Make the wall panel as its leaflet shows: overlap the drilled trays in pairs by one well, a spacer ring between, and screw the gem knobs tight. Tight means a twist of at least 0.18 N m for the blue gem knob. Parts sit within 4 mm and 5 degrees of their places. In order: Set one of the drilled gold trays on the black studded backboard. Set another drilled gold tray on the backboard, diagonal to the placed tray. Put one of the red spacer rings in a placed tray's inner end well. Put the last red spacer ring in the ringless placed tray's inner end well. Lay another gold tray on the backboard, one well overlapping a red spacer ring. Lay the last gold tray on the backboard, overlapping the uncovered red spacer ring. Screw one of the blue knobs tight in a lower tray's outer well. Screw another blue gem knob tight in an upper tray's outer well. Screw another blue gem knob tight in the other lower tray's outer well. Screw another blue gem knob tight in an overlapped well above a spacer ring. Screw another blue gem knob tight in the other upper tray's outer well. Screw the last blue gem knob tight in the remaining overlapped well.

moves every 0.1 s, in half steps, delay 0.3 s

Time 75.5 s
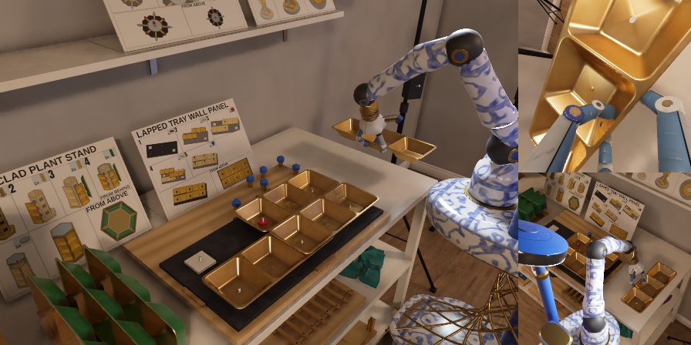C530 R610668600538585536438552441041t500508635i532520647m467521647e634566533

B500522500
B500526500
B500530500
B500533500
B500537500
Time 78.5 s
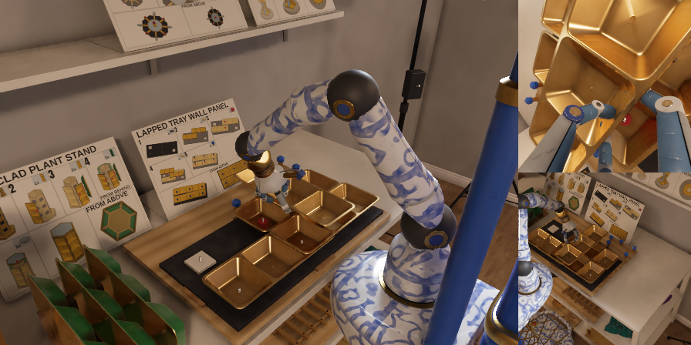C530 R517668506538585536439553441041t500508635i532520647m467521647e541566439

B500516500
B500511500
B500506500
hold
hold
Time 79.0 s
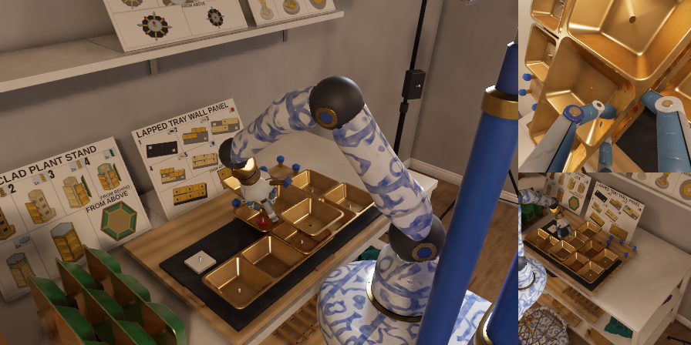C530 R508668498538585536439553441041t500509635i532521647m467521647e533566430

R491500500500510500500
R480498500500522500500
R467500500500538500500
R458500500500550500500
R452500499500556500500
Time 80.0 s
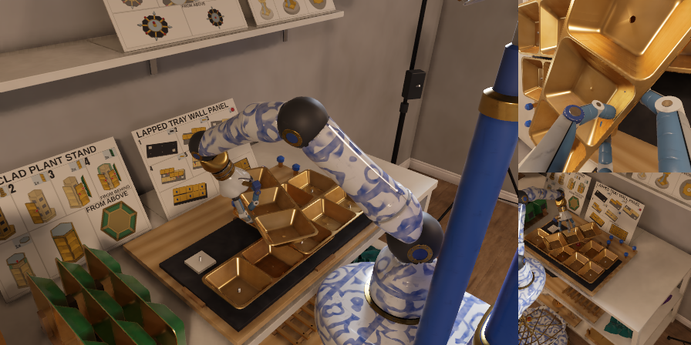C530 R496667496550585515419553476041t500508635i532520647m467521647e518579436

R459500498497562501500
R463502498499562502500
R467502500500560500500
R470504499500560500500
R471512500500550500500
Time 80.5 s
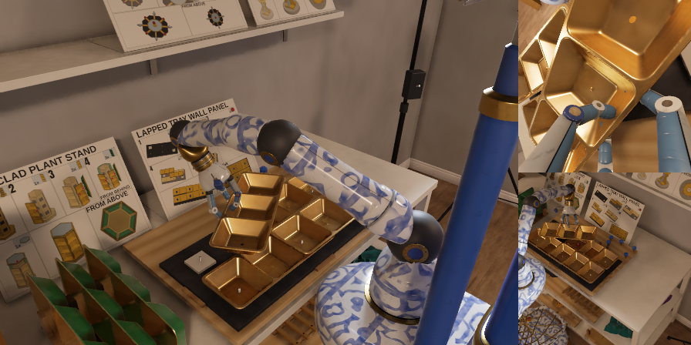C530 R484668495551585486418553522041t500509635i532520647m467521647e510596449

R474520499499538502500
R482530500499522502500
R492534503
R497522501
hold
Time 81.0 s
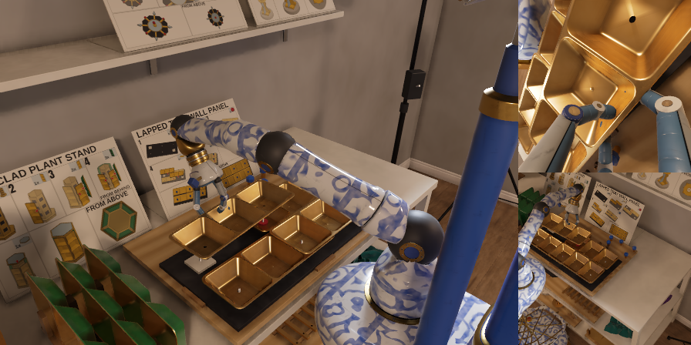C530 R475670493540585465438553557041t500509635i532521647m467521647e509607460

R500500500
hold
hold
R503502499498502499500
R503508499
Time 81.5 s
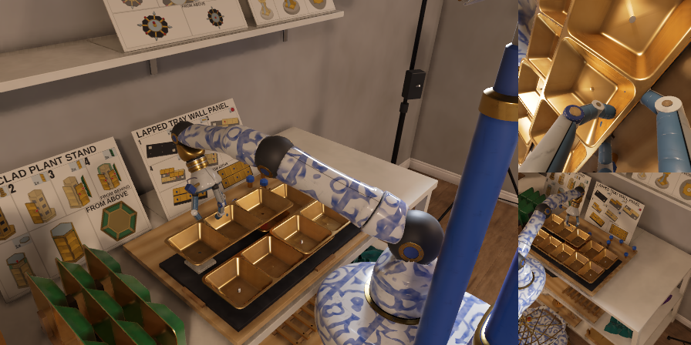C530 R474675494538585463439553559041t500508635i532520647m467521647e509610462

R501512498
R501512498
R500510500
R500510500
R500510500
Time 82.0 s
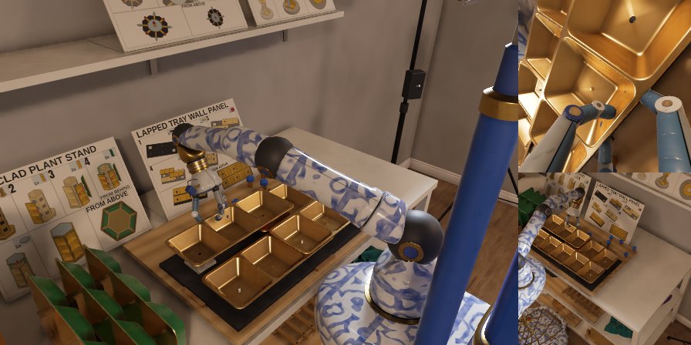C530 R474677493538585462440553560041t500509635i532521647m467521647e509611462

R500510500
R500508500
R500506500
R500504500
R500502500
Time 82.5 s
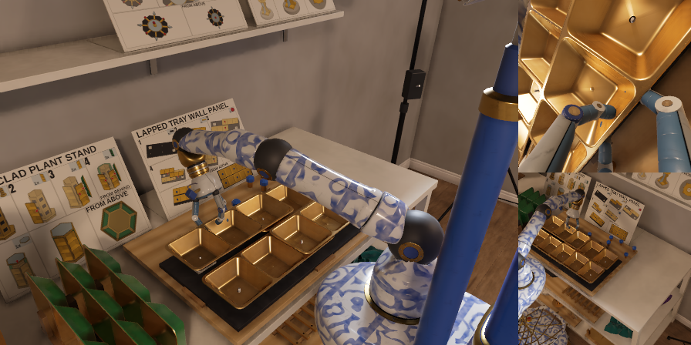C530 R474679493538585462440553560041t500509635i532521647m467521647e508612462

R500502500
hold
hold
Rt500506496i499495500m501495500
Rt500486510i507504500m493504500
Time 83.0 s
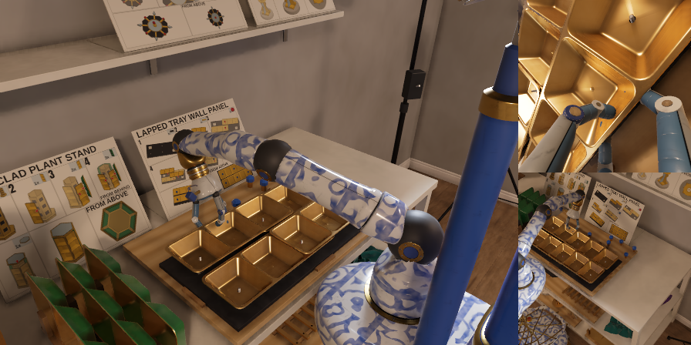C530 R474681493538585462440553560041t500508635i532520647m467521647e508613462

Rt500490506
Rt500494502i507503500m493503500
Rt500494501i504501499
Rt500494501i501499499m499499499
hold
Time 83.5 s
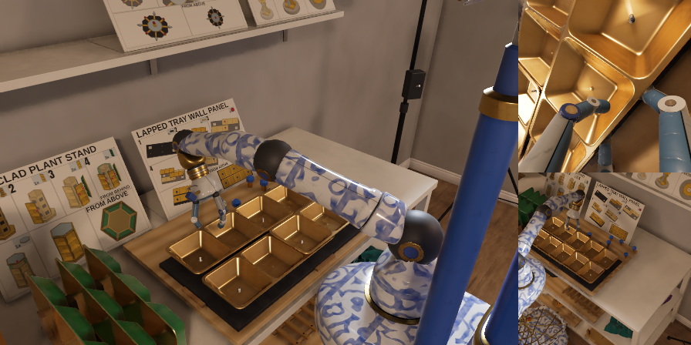C530 R474681493538585462440553560044t500499641i538523647m462523647e508613462

Rt500494501m501499500
Rt500491502
Rt500491502
Rt500491502
Rt500490502
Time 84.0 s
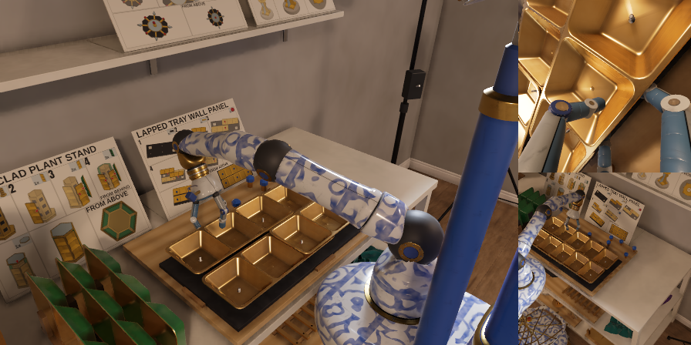C530 R474681493538585462440553559050t500492642i539523646m461523647e508613462

Rt500490502
R499498502t500490502
R492492507505500504500t500490501
R487484514510500511500t500490501e499478488
R484476515514500513500t500491500e501468478
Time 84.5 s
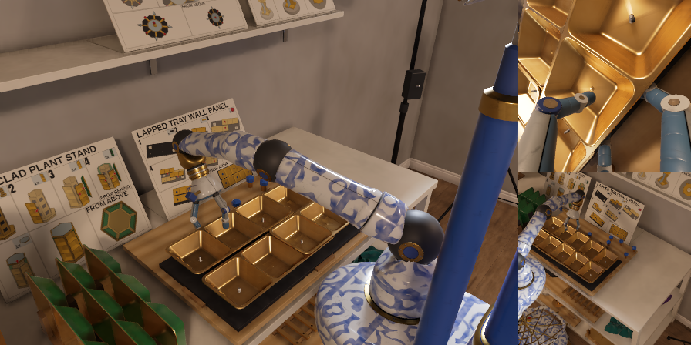C530 R474681493538585462440553559060t500476645i539523646m461523647e508613462

R487470514516500514500t500494500
R491458509516500517500
R496446503517500519500
R498448499512500512500
R500464500
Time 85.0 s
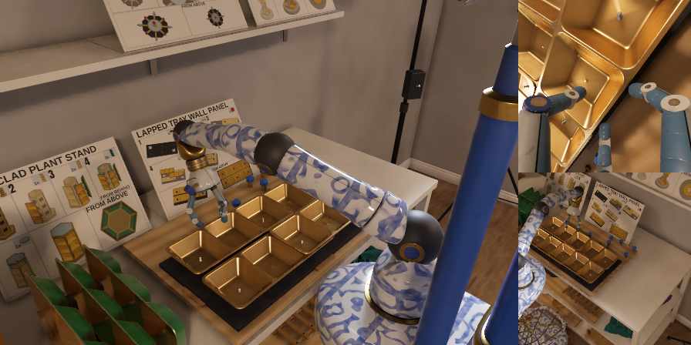C530 R470676497529591471435541564069t500463646i539523646m461523647e509607459

R499482502
hold
hold
hold
hold
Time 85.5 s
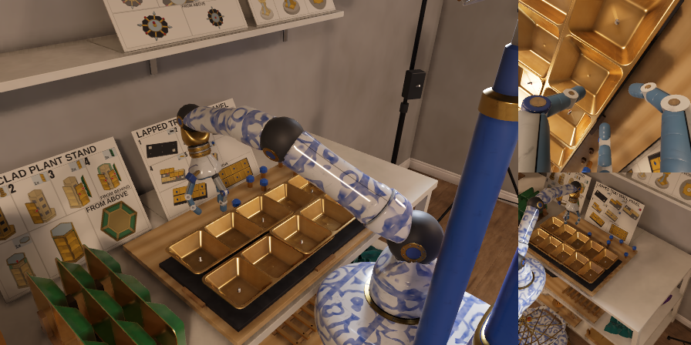C530 R470667497522595478433531567070t500462646i539523646m461523647e512595453

Rt500494502i504502501m495502501
Rt500483504i515508503m485508503
Rt500465502i525514502m475514501
Rt500466499i526515499m474515498
Rt500477497i518511497m482511497
Rt500486497
hold
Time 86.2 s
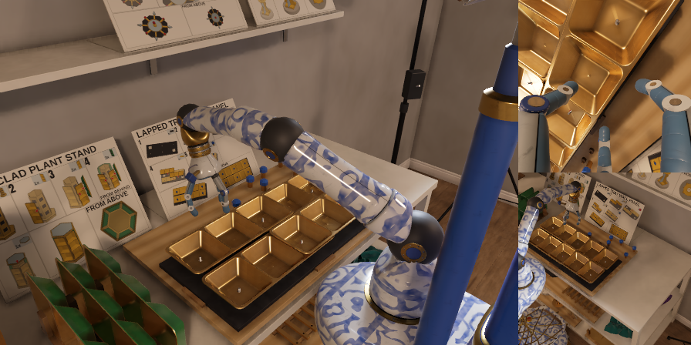C530 R470667497522595478433532567102t500444650i553530650m447530650e512595453

hold
R510500516501496503500t500506500i498499500m502499500
R518500533503492504500t500513500i493496500m507496500
R524500542505490504500t500512500i490494500m510494500
R525500545504490506500t500509499i491494499m509494499
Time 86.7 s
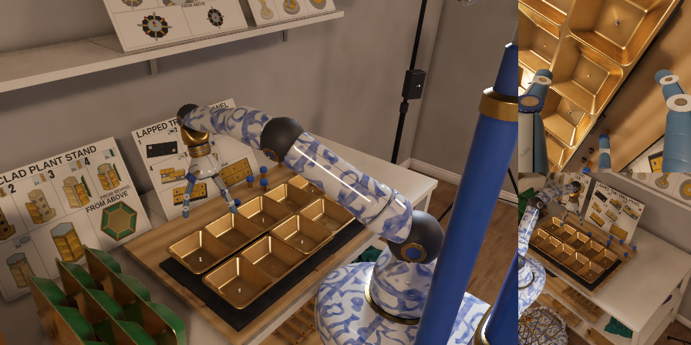C530 R470667497522595478433532567142t500417647i570541647m429541647e512595453

R528500549504490506500t500506499i491495499m509495499
R528502549505488504500t500506500i490494500m509494500
R528502549506488505500t500505500i489494500m511494500
R529500547506488505500t500506500i489494500m511494500
R528500549506488507500t500507500i490494500m510494500
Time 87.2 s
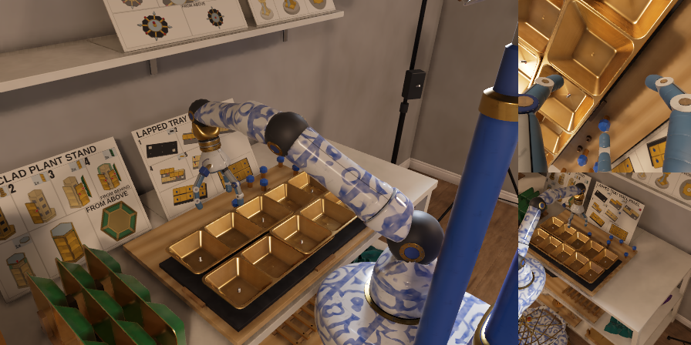C530 R476667508520596482426527562119t500433647i558533647m442534647e515594457

R526500548504488506500t500508500i489494500m510494500
R528500549505490504500t500508500i489494500m510494500e508502515
R528502549506490505500t500508500i490494500m510494500
R527502546504488506500t500509500i490494500m510494500
R528500549504488506500t500509500i490494500m510494500
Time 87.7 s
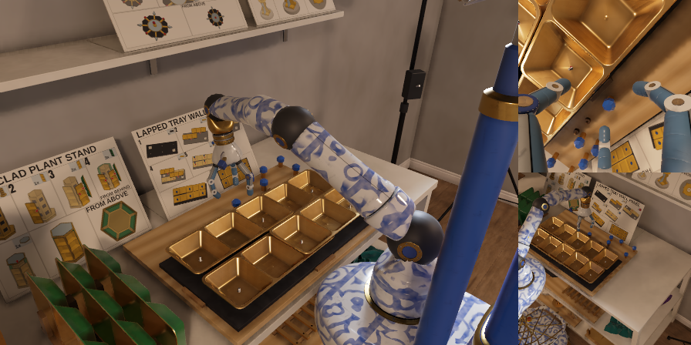C530 R483667521516598488418520554088t500443647i542525647m457525647e519593462

R530500549504490506500t500512500i491495500m510495500
R528502549504490506500t500512500i496497500m505498500
R526502548504488506500t500512500i497498500m504498500
R526502548504488506500t500502500
R528500549504488506500t500503499i493496498m508495498
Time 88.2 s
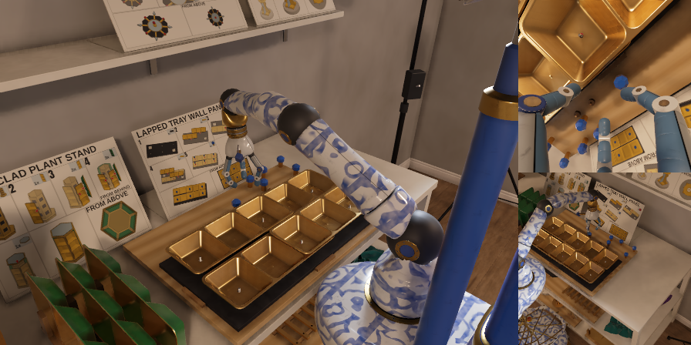C530 R491668534512599493412514546056t500457647i528516647m471516647e522593468

R528500549504488506500t500503500i499500500m501499500
R528500549503490508500t500505500i501501500m499500500
R528502549503490508500t500504500
R528504549505488509500t500503499i496498499m503498499
R527508546506486507500t500502500i501500500m499501500
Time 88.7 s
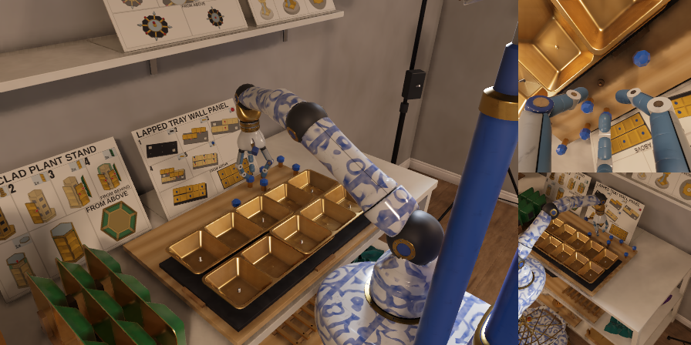C530 R498668547507600496407508536040t500467646i522513646m478513646e528596476

R525518541504490506500
R520528534501494503500
R510534520
R504532506
R500518500502500501500
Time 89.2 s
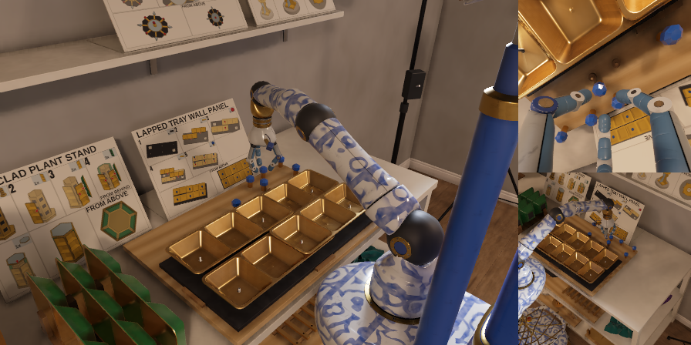C530 R505670559500600500404500526039t500472646i524513646m476514646e534600484

hold
R500500500
hold
R500502500
R502510496
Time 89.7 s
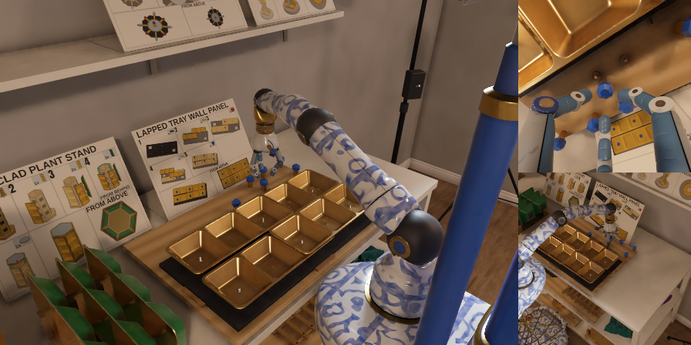C530 R506677562500600500403500525041t500472646i525514646m475514646e535603486

R503520493
R503530495
R501536498
R501532498
R500522500e492510498
R500510500
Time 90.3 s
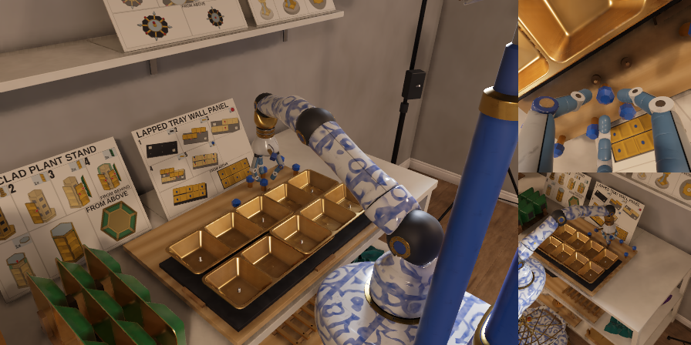C530 R507681561500600500403500525041t500472646i525514646m475514646e534603486

hold
hold
hold
Rt500505500i496498500m503498500
hold
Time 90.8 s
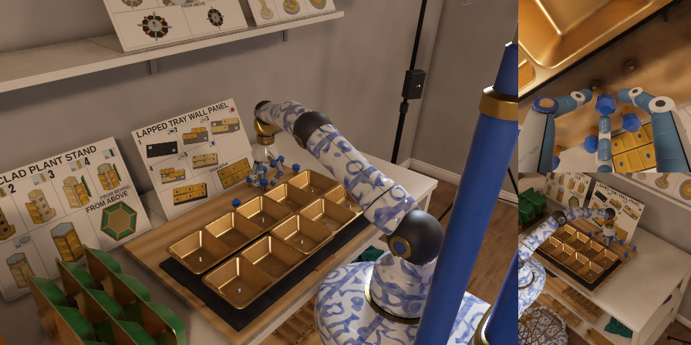C530 R507686561500600500403500525041t500472646i525514646m475514646e533605486

Rt500505500m504498500
Rt500505500i496498500m504498500
Rt500504500m504498500
Rt500505500i496498500m504498500
Rt500499500i501500500m504498500
Rt500502499i497498499m503498499
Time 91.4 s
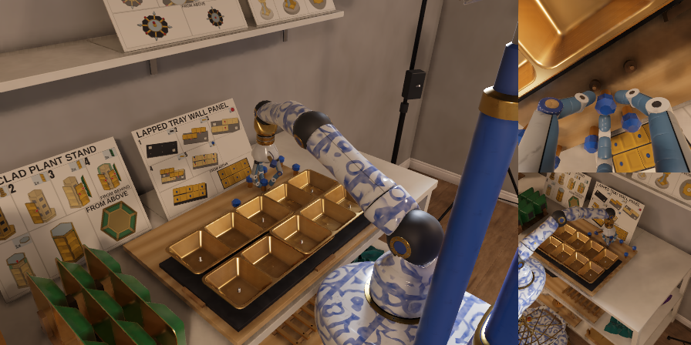C530 R507686561500600500403500525031t500478646i521512646m479512646e533605486

Rt500508496i490494495m509494495
Rt500511495i486492494m511493494
R500490500i487493494
R500470500
R501448498
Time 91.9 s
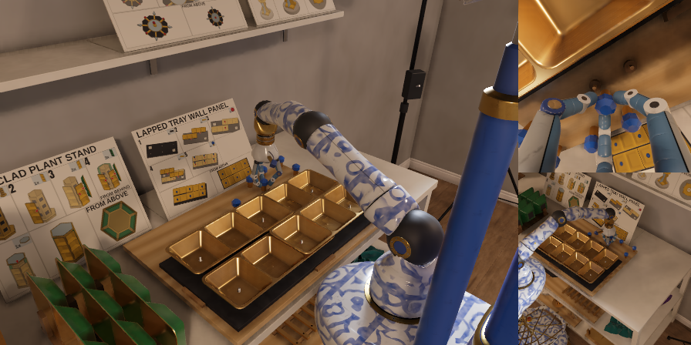C530 R507686561500600500403500525025t500480646i519511646m482510646e533605486

R501430498
R499426488500492500500
R497434470500480500500t500510496i488492494m512494494
R492452441500456500500m511495495
R486470412500428500500m512494494
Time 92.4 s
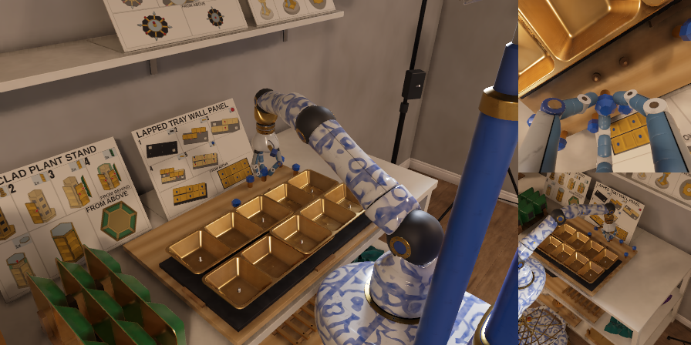C530 R507674561500600500403500524025t500481646i518511646m482510646e534601485

R484486393498410499500t500511495i486491493m513493493
R483496381499404497500t500513494i484490491m515492492e511424421
R482498379499402497500i483490491m515491492e516432424
R482498374499402497500e526438431
R485498378498404499500e532448438
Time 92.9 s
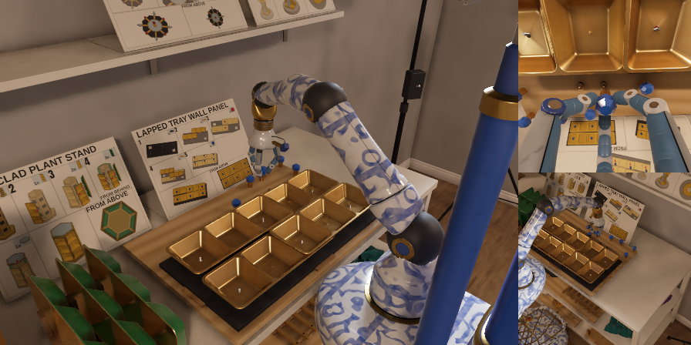C530 R504665540499600500405499468024t500481646i519511646m483510646e535582471

R484500380498402499500
R482500379498402499500
R482500379498402499500
R483500377498402499500
R485498378500404500500
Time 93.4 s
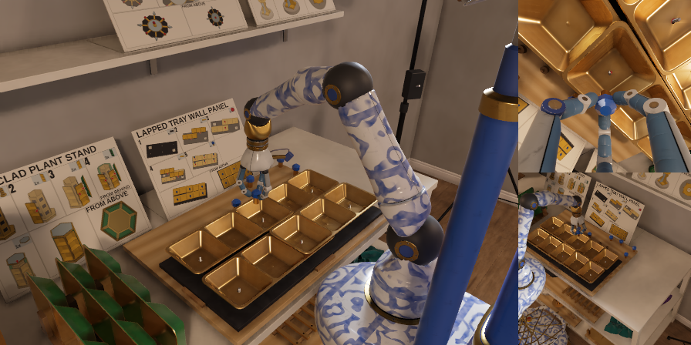C530 R499665508499600500467500406024t500481646i518511646m483510646e542566452

R484498380500404500500
R484498380498404499500
R485500391499414497500
R488500413498430499500
R489500429498442499500
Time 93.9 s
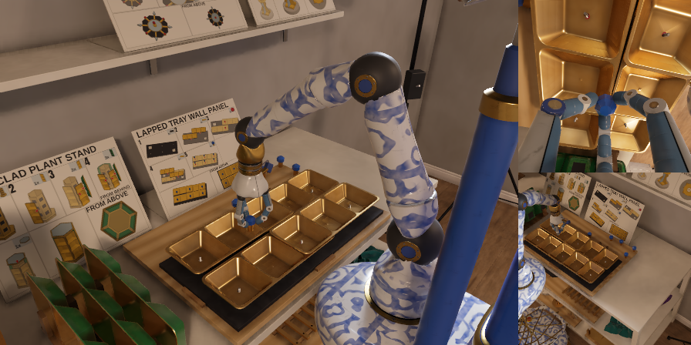C530 R495665479500600501546501411024t500481646i518511646m483510646e551558440

R490500433498446499500e509496500
R491502438498448499500e512500526
R493502444497448501500e514504546
R492504446497450501500i484489491m516493492e509510555
R492510447497454501500e498516556
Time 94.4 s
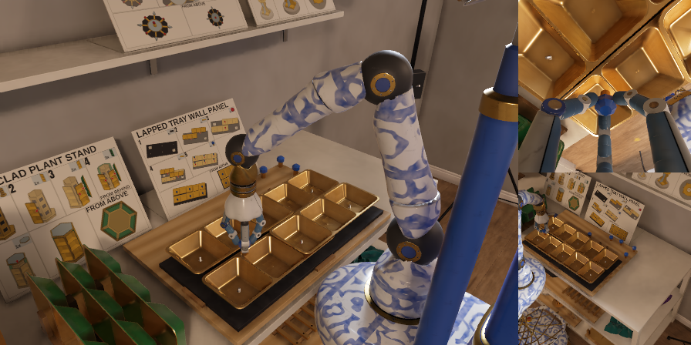C530 R491665453501600501593499462024t500481646i518511646m483510646e554556435

R492528452497468501500e483522554
R495542464499482502500e472526549
R498544481e475524539
R501532494
R500516500498500499500
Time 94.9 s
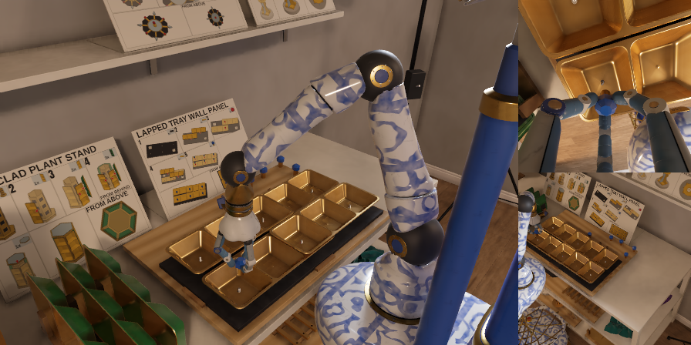C530 R489670440501600500600499500024t500481646i519510646m483510646e555559448

hold
hold
hold
R500500500
R499504502502500501500i483490491m515491492
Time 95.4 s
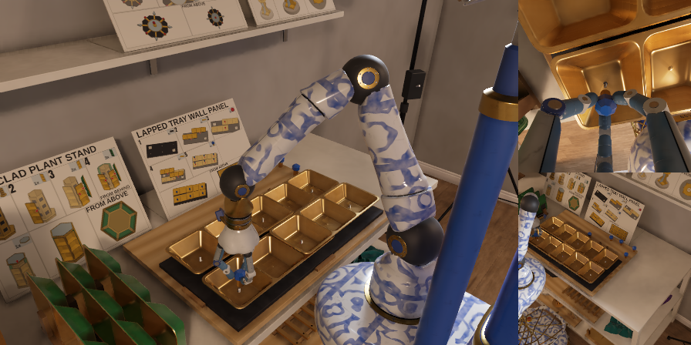C530 R489676439501600500600499502024t500481646i519510646m483510646e550563454

R499508502
R497510501504500502500
R497512501
R499512502502500501500
R499510502502500501500
R499510502
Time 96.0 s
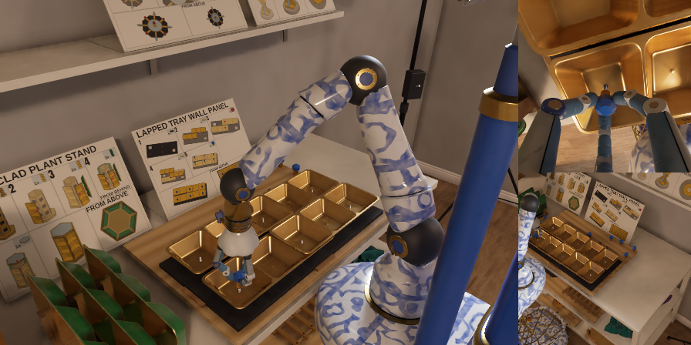C530 R488677439500600502600500502024t500481646i519510646m483510646e549563454

R499510502
R499512502
R500510500
R500508500
hold
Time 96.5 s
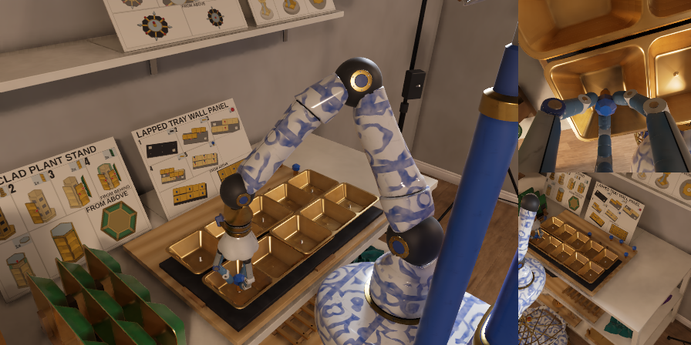C530 R488681440500600503600500502024t500481646i519510646m483510646e547564454

R501502498
hold
hold
R500502500500528500500
R500502500500560500500
R500502500500586500500
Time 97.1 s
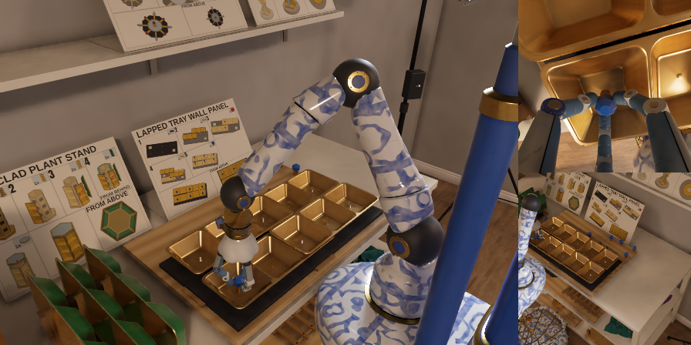C530 R488682440499600503600500502024t500481646i519510646m483510645e546565455

R500502500500606500500
R499502502499614497500
R501502503499616497500
R502502501500616500500
R502502501500616500500
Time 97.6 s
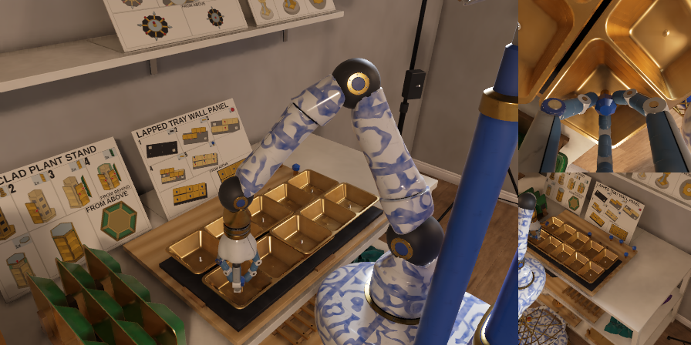C530 R488682440501600503578501438024t500481646i519510646m483510645e545563450

R502502501498616499500
R502502501498616499500
R504502502500616500500t501513494i482491491m514492493
R504502500501616498500
R503502499499618497500
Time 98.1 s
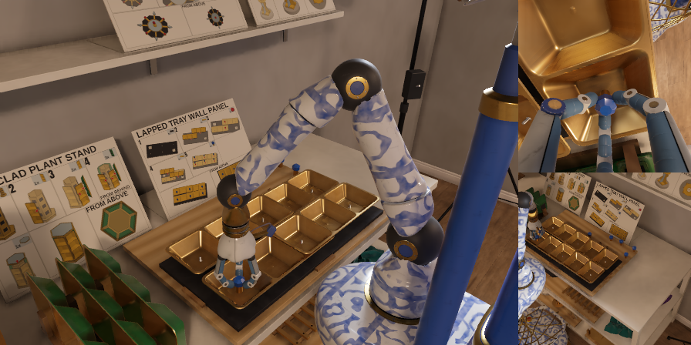C530 R488682440503600500484500401024t500481646i519510646m483510645e544562443

R503502499498618499500
R503502499500616500500
R503502499500616500500
R503502499498616499500
R503502499498616499500
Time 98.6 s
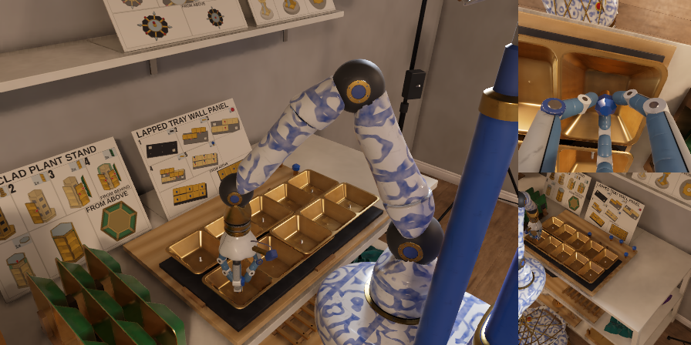C530 R488682440501600498406500465024t500481646i519510646m483510645e544561438

R501502498500616500500
R501502498500618500500
R501502498500616500500
R501502498500616500500
R501502498500616500500
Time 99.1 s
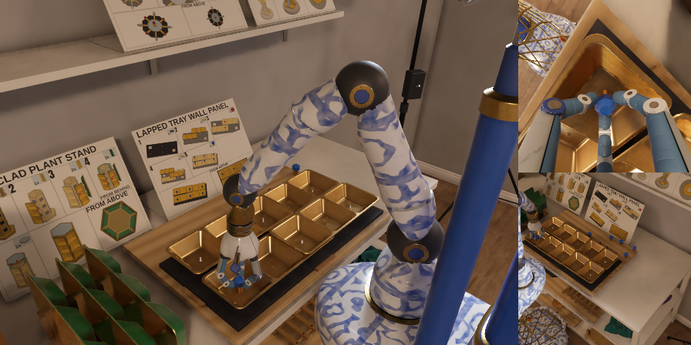C530 R488682440498600498424500565024t500481646i519510646m483510645e544560432

R499502497500616500500
R498502499500616500500
R498502499499616502500
R498502499499618502500
R500502500500616500500
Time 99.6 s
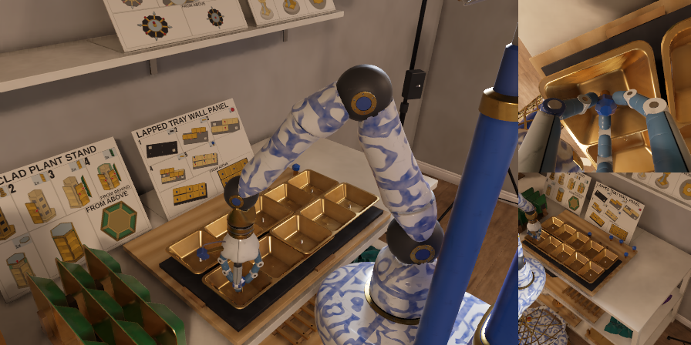C530 R488682440497600501520500598024t500481646i519510646m483510645e543559425

R499502502500614500500
R499502502500616500500
R499502502500616500500
R499502502500614500500e481516447
R501502503500598500500e478522430
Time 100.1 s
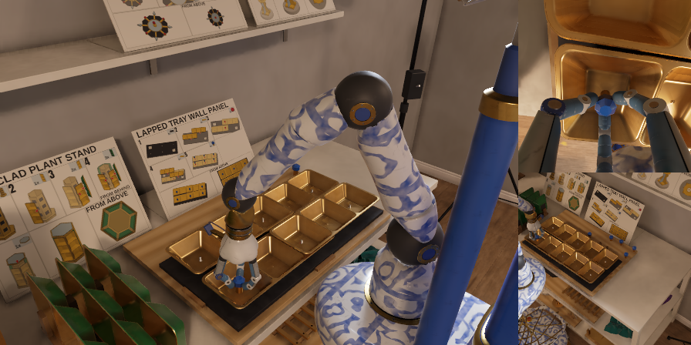C530 R488682440498600503595501531024t500481646i519510646m483510645e541560418

R501502503501576498500e477530423
R501502503500544500500e484524446
hold
hold
hold
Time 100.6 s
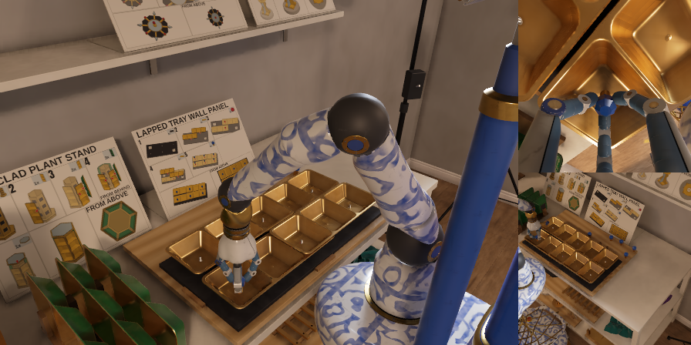C530 R488682440501600502587500451024t500481646i518510646m483510645e537565404

R500500500500500500500
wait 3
R502502501500498500500t501508497i489493495m509495496
R502502501501496498500t500501499i498499499m502499499e496506489
R502502501501494498500t500499500i501500500m499500500e496508485
R502502501500490500500t500499500i502501500m499501500e497506488
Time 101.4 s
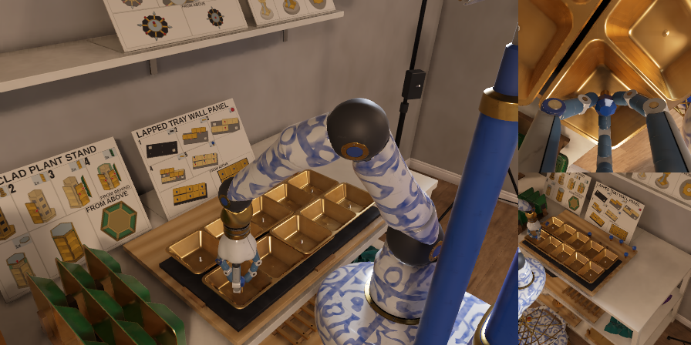C530 R488682440501600502584501446024t500481646i518511646m483510646e536566401

R502502501500468500500t500498500m499501500e498504490
R502502501500440500500t500498500i502501500m499502500
R502500501500412500500t500496500i503502500m498503500
R502500501498392499500i502501500m498502500
R500500500498384499500
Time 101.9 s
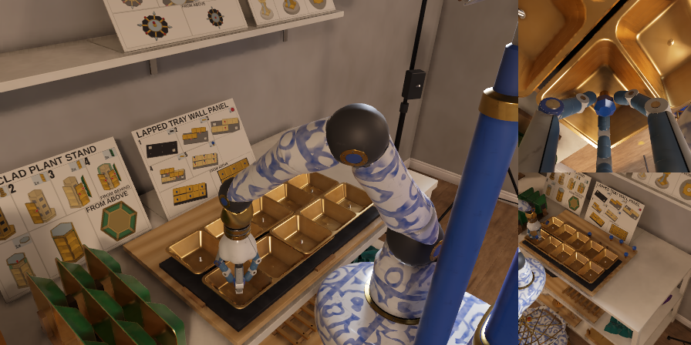C530 R488682440501600503593500462029t500478646i520512646m480511646e536567399

R498498499500382500500t500498500i501500500m499500500
R500498500500382500500i501501500m499501500
R500498500498382499500
R499500502498382499500
R500500500500384500500
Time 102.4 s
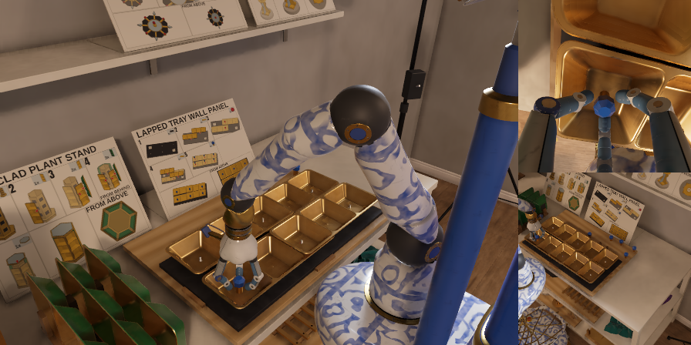C530 R488682440499600502581499558036t500474646i522513646m478513646e539563409

R502498501500382500500m499500500
R500498500501382498500
R500500500501382498500m499500501
R500500500500384500500
R500500500498382499500
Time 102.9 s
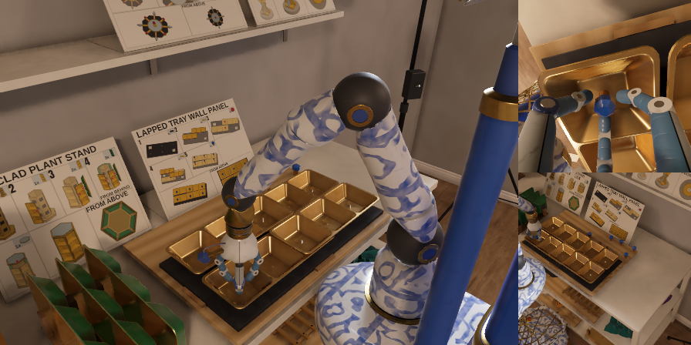C530 R488682440499600500485499599038t500473646i523514646m477514646e541561418

R500500500500382500500
R500500500500382500500
R502498501500382500500
R500500500500382500500
R500500500500384500500e499500515
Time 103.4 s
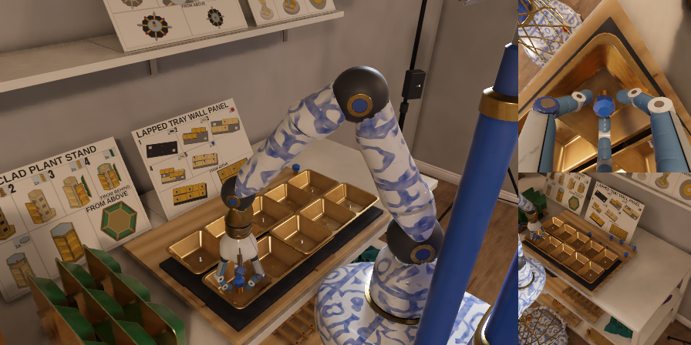C530 R488683440499600500406499533038t500473646i523514646m476514647e542560425

R500500500500382500500
R500500500500382500500
R499500502500382500500
R500498500500382500500
R500500500502382501500
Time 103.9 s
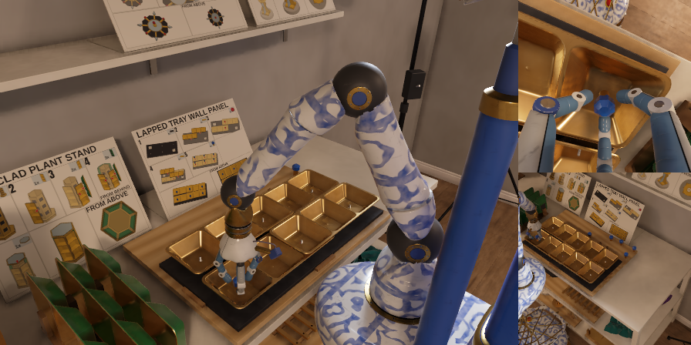C530 R488683440500600499428499431038t500473646i523514646m476514647e542560430

R500500500502384501500
R500500500500382500500
R500500500500382500500
R502500501500382500500e505502518
R503498499500384500500
